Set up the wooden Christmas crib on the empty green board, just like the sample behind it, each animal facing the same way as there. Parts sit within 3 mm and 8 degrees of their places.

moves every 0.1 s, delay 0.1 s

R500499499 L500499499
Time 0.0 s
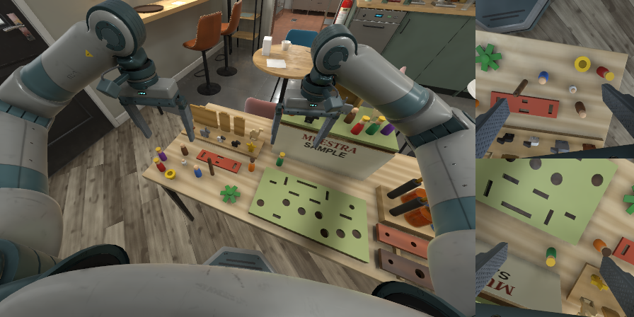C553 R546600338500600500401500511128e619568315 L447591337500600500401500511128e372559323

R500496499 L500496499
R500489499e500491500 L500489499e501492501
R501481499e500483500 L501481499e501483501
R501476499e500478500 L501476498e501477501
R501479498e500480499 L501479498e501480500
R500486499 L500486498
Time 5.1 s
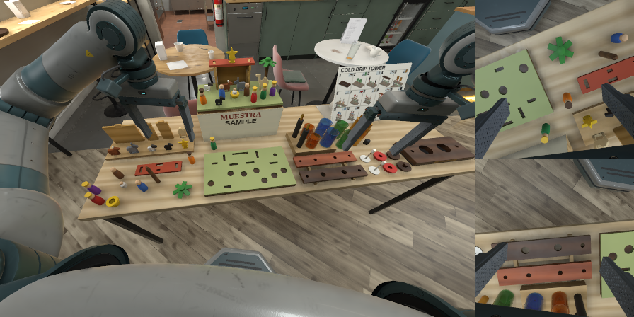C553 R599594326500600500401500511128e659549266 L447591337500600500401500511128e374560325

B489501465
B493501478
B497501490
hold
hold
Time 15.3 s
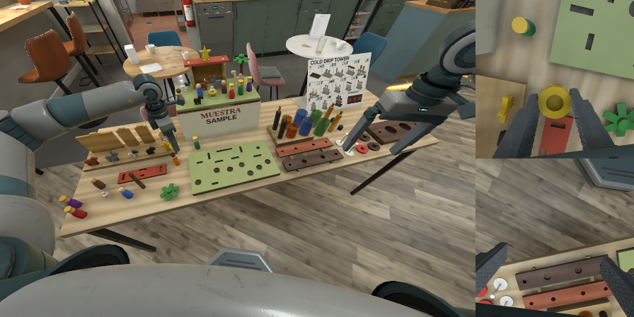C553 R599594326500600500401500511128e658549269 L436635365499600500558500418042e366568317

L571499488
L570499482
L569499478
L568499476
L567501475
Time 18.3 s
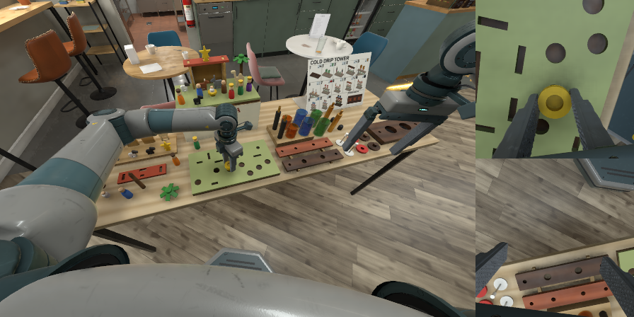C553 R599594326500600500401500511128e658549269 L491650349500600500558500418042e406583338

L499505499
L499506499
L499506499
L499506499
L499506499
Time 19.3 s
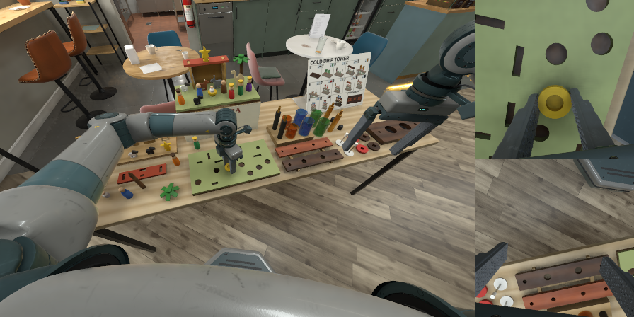C553 R599594326500600500401500511128e658549270 L490654349500600500558500418042e406585337

L499500499500500500513
hold
hold
L500497499
L499485500
L496472501
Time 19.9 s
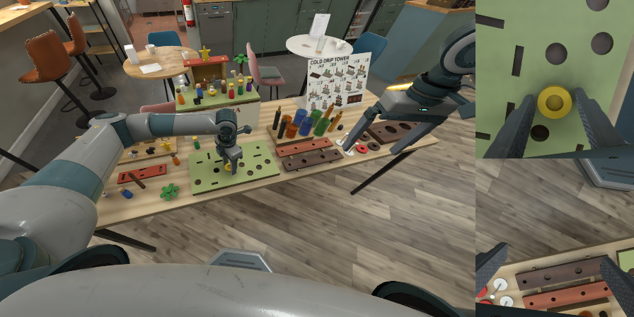C553 R599594326500600500401500511128e658549269 L490654349500600500558500418055e406585337

L485459505
L471454509
L455461515
L443474519500500500484
L435487522
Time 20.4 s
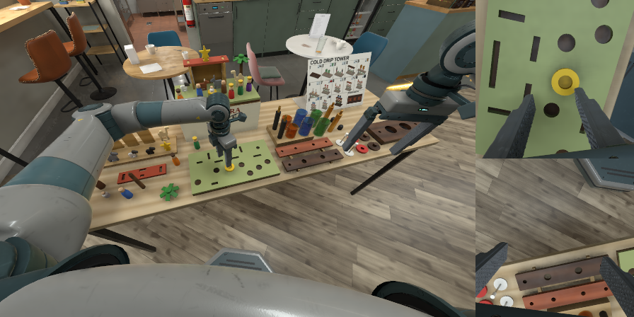C553 R599594326500600500401500511128e658549269 L481639353500600501558500418055e395575335

L432495523
L431499524
L430501522
L430501519
L429501514
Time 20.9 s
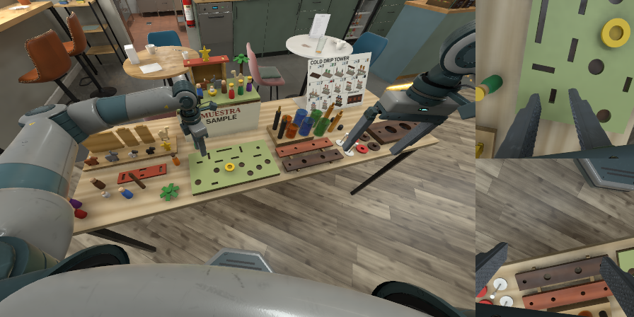C553 R599594326500600500401500511128e658549269 L454638363500600500557500418039e375572324

L428501507e458489465
L427501500
L428501493
L429501486
L431502478
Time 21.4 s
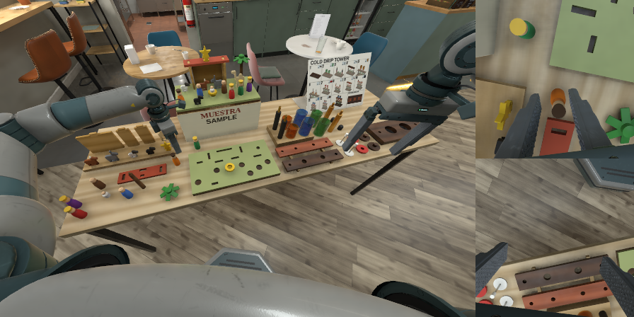C553 R599594326500600500401500511128e658549269 L425639364500600500557500418039e358568307

L434501471
L437501464
L440501459
L442501455
L444501454
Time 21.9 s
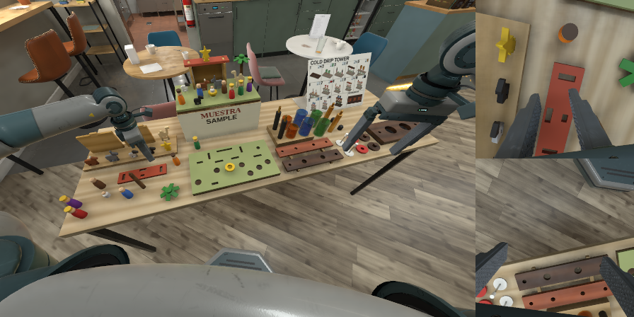C553 R599594326500600500401500511128e659549270 L399640352500600501557500418039e343563284

L445500453
L445500452
L445501452
L446504452499499500500
L449509456
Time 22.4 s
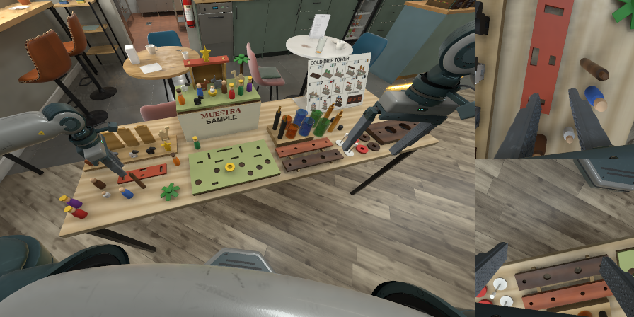C553 R599594326500600500401500511128e659549270 L376640333500600501557500418039e335553258

L454515460
L466520471
L478521481e498497484
L490516490
hold
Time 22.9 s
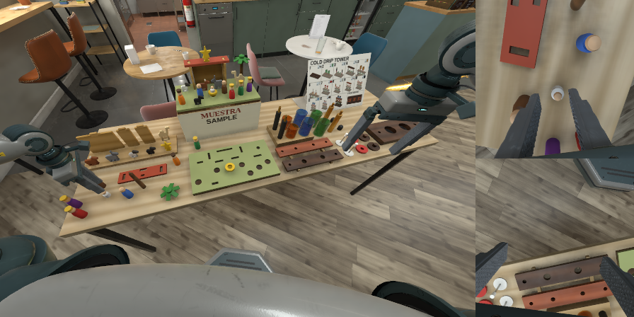C553 R599594326500600500401500511128e659549270 L361647321501600500558499419039e334549246

hold
hold
hold
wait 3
L502498500
hold
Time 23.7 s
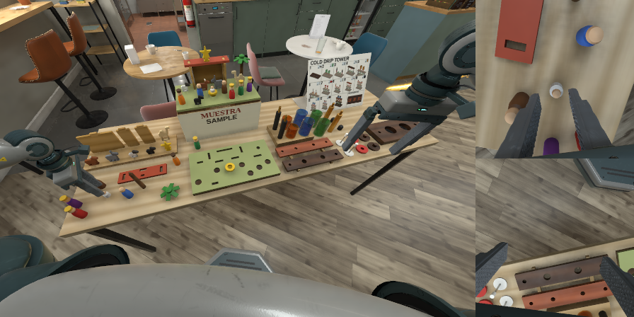C553 R599594326500600500401500511128e659549270 L361649320500600500558499419039e334549246

hold
hold
hold
L500511497501500501500
L500523496
L500529496
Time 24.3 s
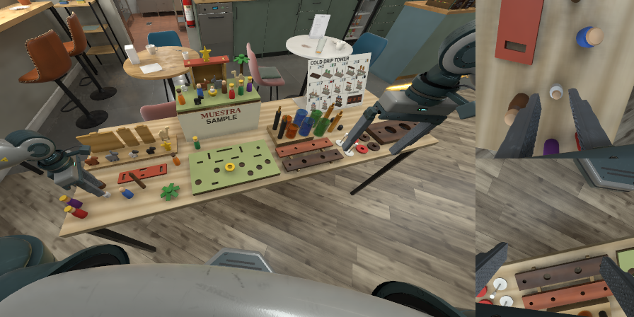C553 R599594326500600500401500511128e658549270 L361652320500600500558500419039e334549247

L500527497
L500518499
hold
hold
hold
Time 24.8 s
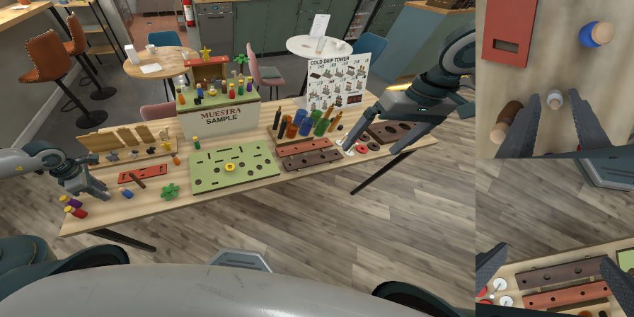C553 R599594326500600500401500511128e659549270 L361659319500600500558501419039e334551249

L501499499
hold
L501499499500500500461
hold
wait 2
L500491499
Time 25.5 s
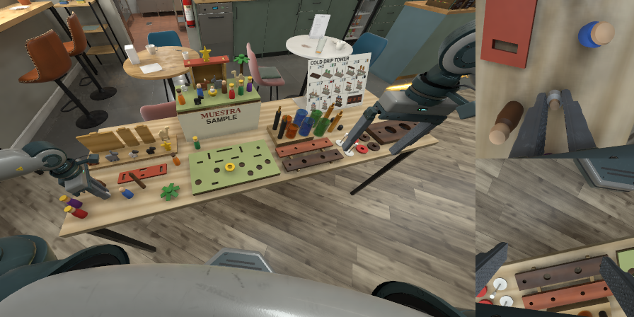C553 R599594326500600500401500511128e659549270 L361659319500600500558500419020e334551249

L500477499
L503460502
L509447506
L521446516
L534454528
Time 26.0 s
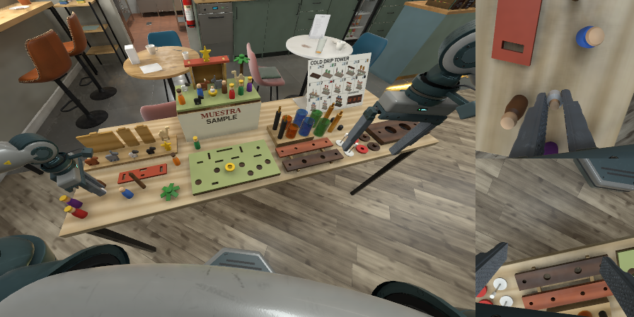C553 R599594326500600500401500511128e659549270 L363647321500600501558501419020e334548246

L546469538
L553483545
L556492547
L557497547
L557498547e522521570
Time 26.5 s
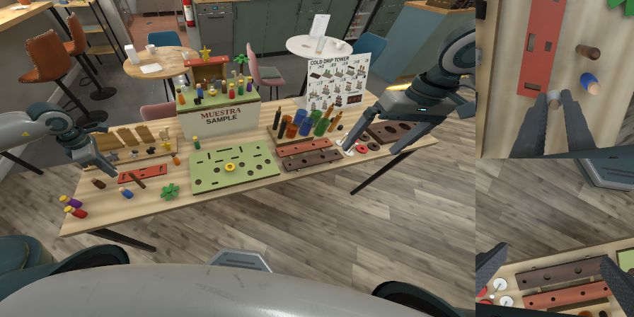C553 R599594326500600500401500511128e658549270 L381637337500600500558500419020e337557268

L558499547e526520569
L559499546
L560499544
L563499540
L566499535
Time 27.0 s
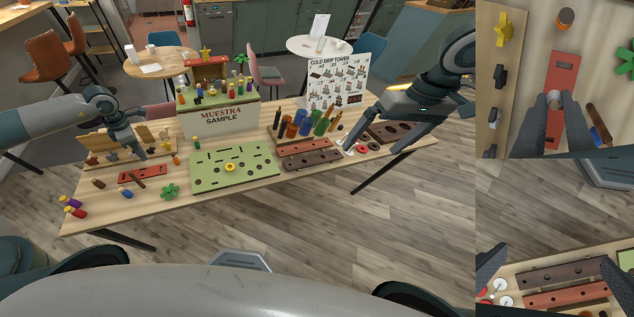C553 R599594326500600500401500511128e658549270 L405637355499600500558500419020e349564295

L568499528
L571499520
L573499511e544508548
L574499503e546508545
L574499496
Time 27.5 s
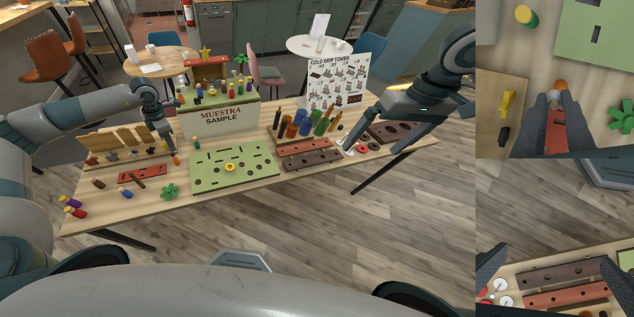C553 R599594326500600500401500511128e658548269 L433637365499600500558501419020e366569316

L573499488500501499500
L572499482
L571499477
L570500474
L570501473
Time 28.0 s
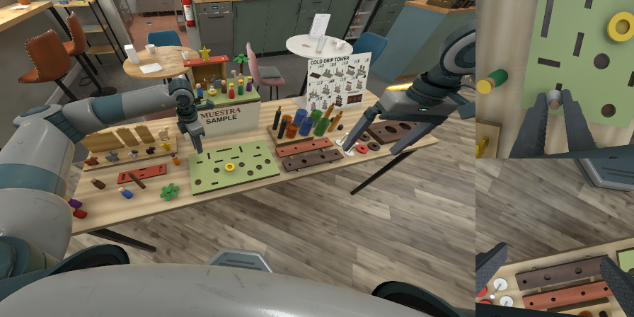C553 R599594326500600500401500511128e658549269 L462637360500600500558501418020e385574330

L568506474
L563512476
L551518480e545515515
L534523486e530514508
L518521492e517511503
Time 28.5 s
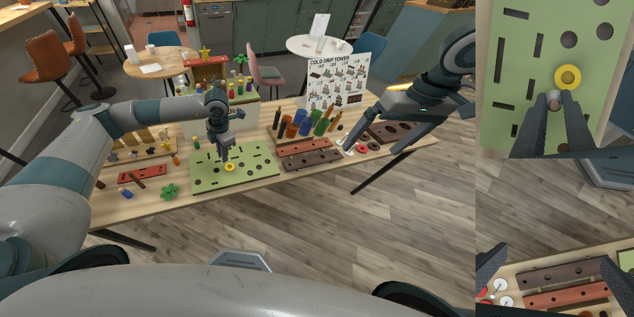C553 R599594326500600500401500511128e658549269 L487641350499600500558500418020e405579338

Le507508500
hold
hold
hold
hold
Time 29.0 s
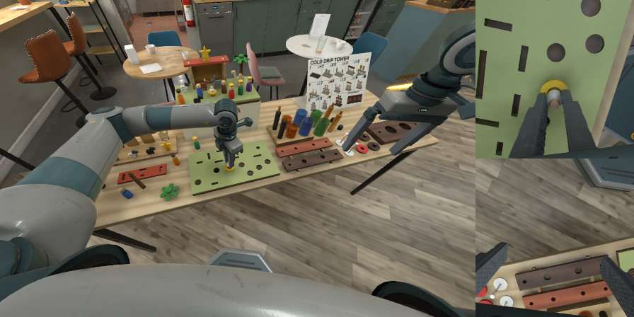C553 R599594326500600500401500511128e658549269 L491646349500600500558500418020e406581338

hold
hold
L497500499
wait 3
L499499499
hold
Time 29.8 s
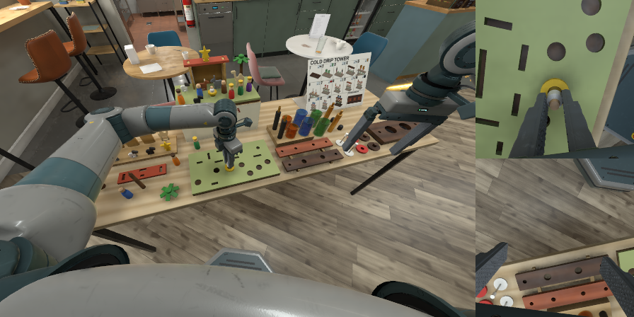C553 R599594326500600500401500511128e658549269 L490646349500600500558500418020e406581338

hold
L499500499
L500502499
L500505499
L500506499
L500506499
L500506499
L499506499
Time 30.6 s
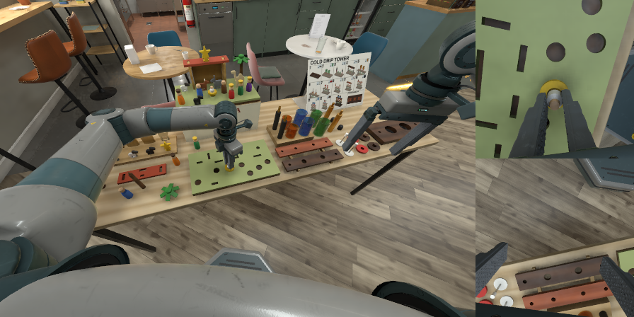C553 R599594326500600500401500511128e658549269 L490648349500600500558500418020e406583338

L499507500
L499506500
hold
hold
hold
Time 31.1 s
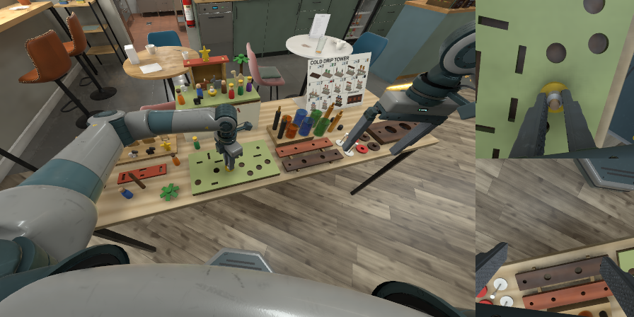C553 R599594326500600500401500511128e658549269 L490651349500600500558500418020e406584337

L499500499500500500515
L499500499499500500513
hold
L499491499
L499478499
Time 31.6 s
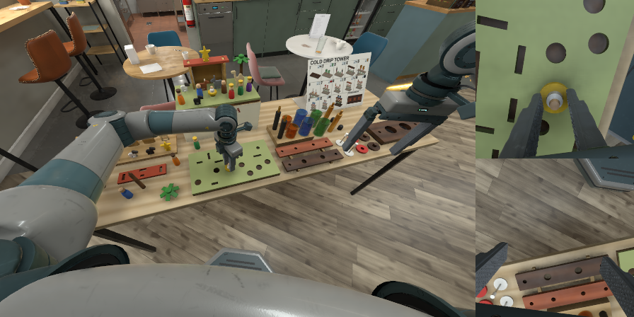C553 R599594326500600500401500511128e658549269 L490651349500600499558500418033e406584337

L496467502500503500500
L492463505500509501500
L487467509500516501500
L483473512499521502500
L479479515499523502500
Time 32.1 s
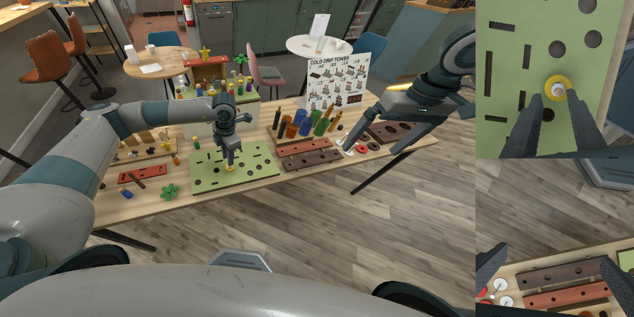C553 R599594326500600500401500511128e658549269 L488639351499600500548500412033e404576339

L477485517499524502512
L476490518499524502500
L475493519500524502500
L474495520500524502500
L474498520500524503500
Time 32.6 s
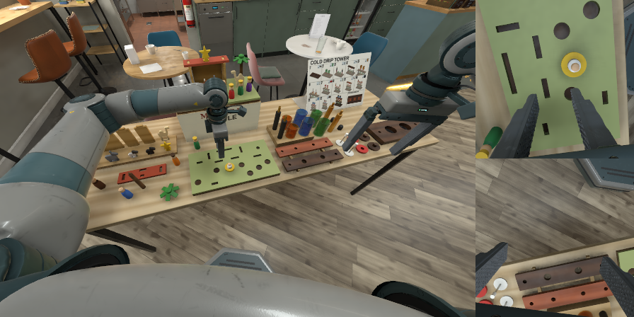C553 R599594326500600500401500511128e658549269 L479634359496600499516500401045e399570338

L474499520500524503500
L474500520500524503500
L474500521501524502500
L474500521501524502500
L474500521501524502500
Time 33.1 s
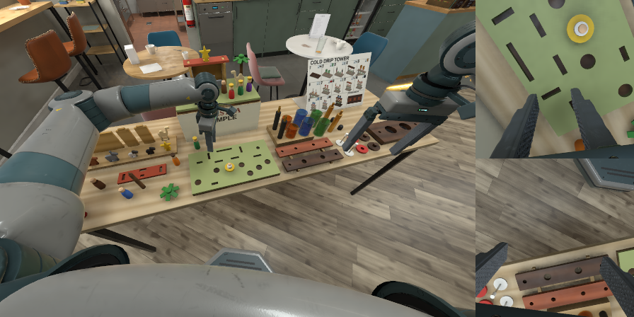C553 R599594326500600500401500511128e658549269 L469634367492600501482500402045e394568336

L475500520501524502500
L475500520501524503500
L474501521501524503500
L475501521502524502500
L475501521502524502500
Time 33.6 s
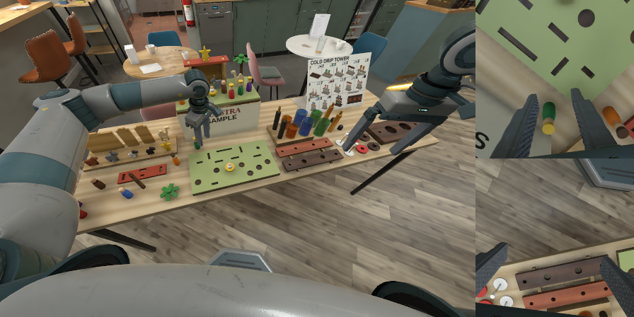C553 R599594326500600500401500511128e658549269 L459634376490599505450499413045e389566334

L475501521502524502500
L475503520502524502500
L477505519502522502500
L479508516502519501500
L486508512501514501500
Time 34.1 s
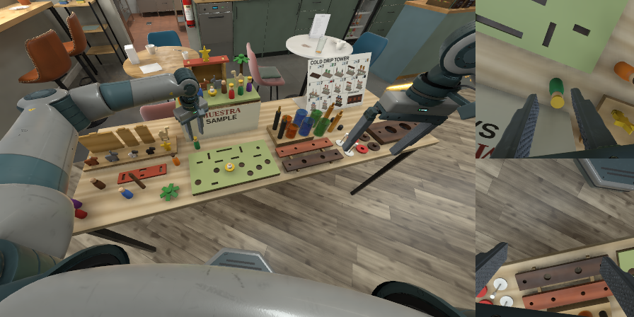C553 R599594326500600500401500511128e658549269 L449636384490599510425499434045e384565331

L491505507
hold
hold
hold
hold
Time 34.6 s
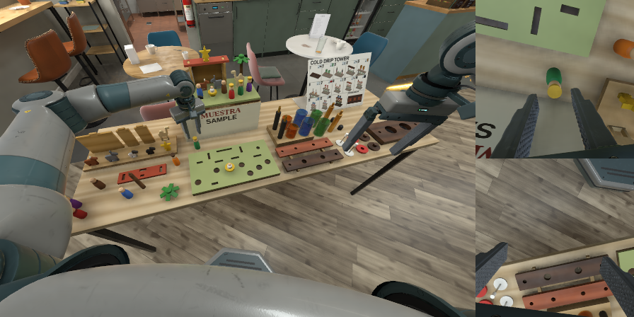C553 R599594326500600500401500511128e658549269 L447638387491599512419499441045e383565330

hold
hold
L500499499
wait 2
L500513498500501499500
L500527498
L499541498
L499545499501500499500
L499541499
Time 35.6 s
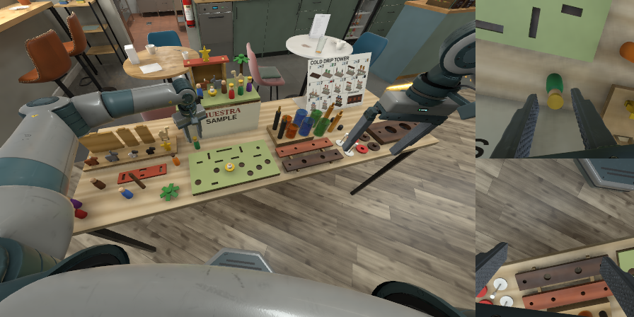C553 R599594326500600500401500511128e658549269 L447648387491599512419500442045e384570330

L499533499
L500520499
hold
hold
hold
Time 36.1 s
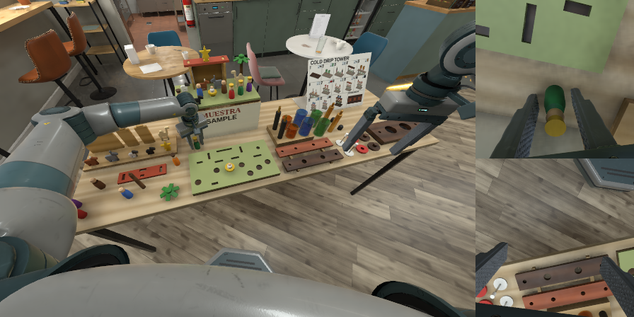C553 R599594326500600500401500511128e658549269 L447657387492599512419501442045e384575329

hold
L500499499500500500460
L499499499500500500460
L499499499500500500460
L499499499500500500490
L500497499500500500490
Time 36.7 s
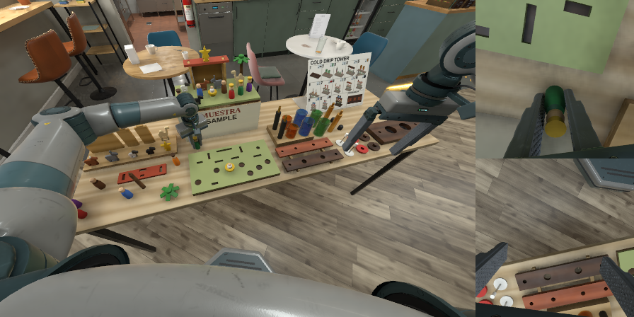C553 R599594326500600500401500511128e658549269 L447657387492599512419501442027e384575329

L505487497500500500490
L512477494
L528472487e513487511
L544474480
L557482474
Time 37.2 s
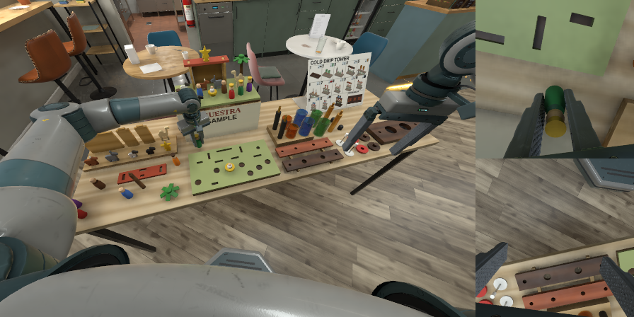C553 R599594326500600500401500511128e658549269 L454650384492599513419501442027e387572331

L563489471
L565494470
L565496470
L565496469
L565496469
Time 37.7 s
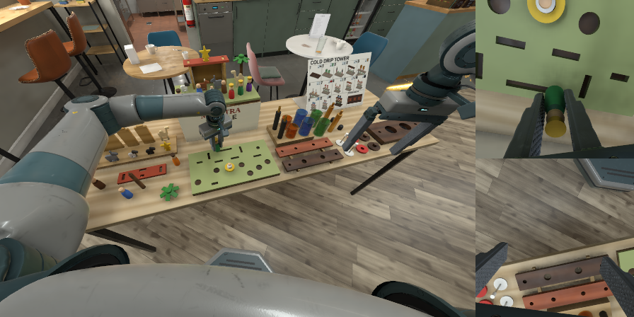C553 R599594326500600500401500511128e658549269 L480647372491599512419500442027e404573339

L565497469
L565497470
L565497470
L565497470
L562499471
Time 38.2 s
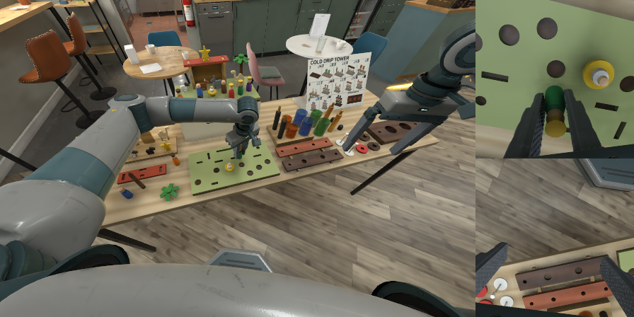C553 R599594326500600500401500511128e658549269 L507646360491599512419500442027e428575344

L556501473
L544506479
L531509485
L517508491
hold
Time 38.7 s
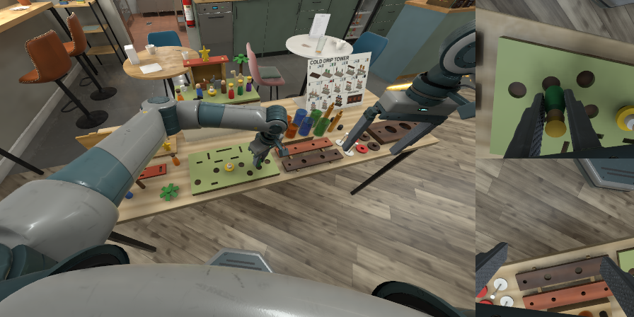C553 R598594326500600500401500511128e658549270 L524649352491599512419500442027e444578345

hold
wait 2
L499500499
L499503499
L498505499
L498506499
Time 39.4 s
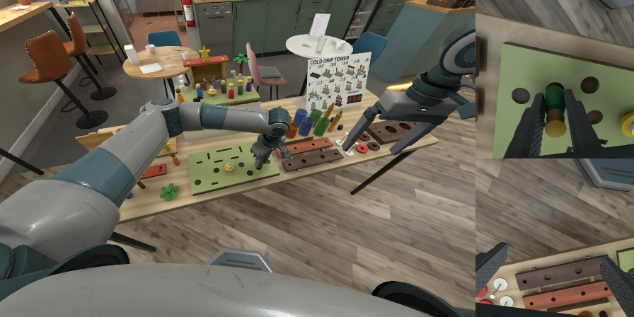C553 R598594326500600500401500511128e658549270 L524650352492599512419500442027e445579344

L498505499
L499505499
L499505499
L499505499
L499505499
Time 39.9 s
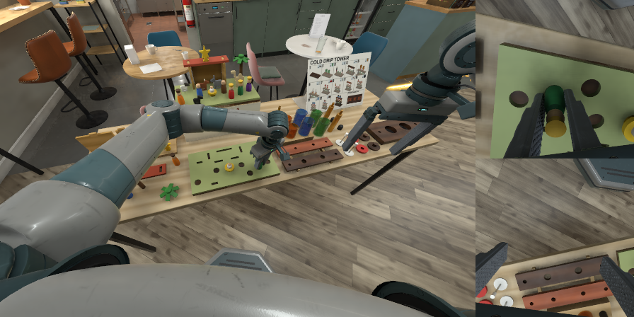C553 R598594326500600500401500511128e658549270 L524652352492599512419500442027e445580344

L499505499
L499505499
L499503499499500500500
hold
hold
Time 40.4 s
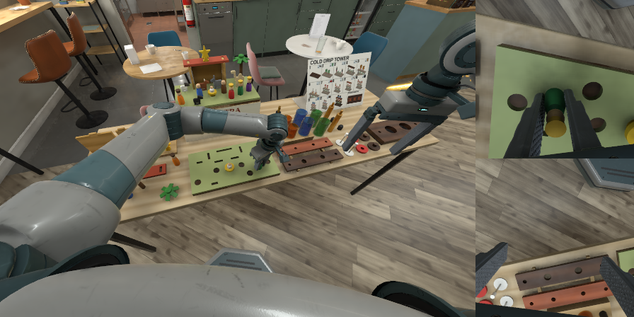C553 R598594326500600500401500511128e658549270 L524654352492599512419500442027e445581344

hold
L499500499500500500515
L499500499500500500512
hold
hold
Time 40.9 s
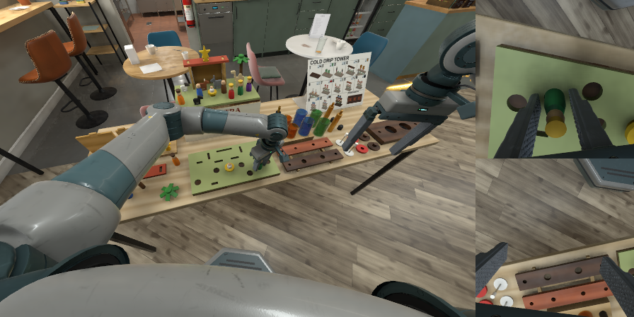C553 R598594326500600500401500511128e658549270 L524655352491599512419500442039e445581344

L499492499
L499480499
L499463500
L498448500
L490441500
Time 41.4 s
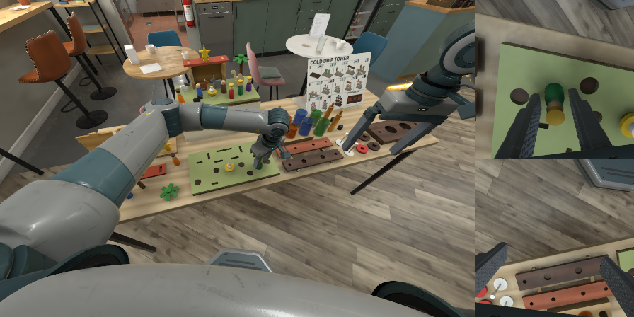C553 R598594326500600500401500511128e658549269 L524645352492599512419500442039e445576345

L475443501499500500500
L458455502498500499500
L444471504
L436486505497500499506
L432497505497500499500
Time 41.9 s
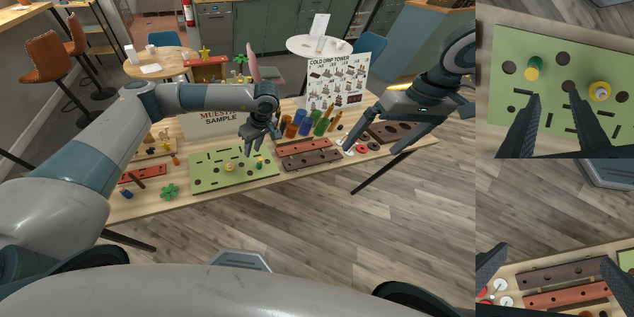C553 R598594326500600500401500511128e658549270 L508629353493599510419500442045e428566346

L431502505497500499500
L431505505497500498500
L430505505
L430505505498499499500
L430505505498499499500
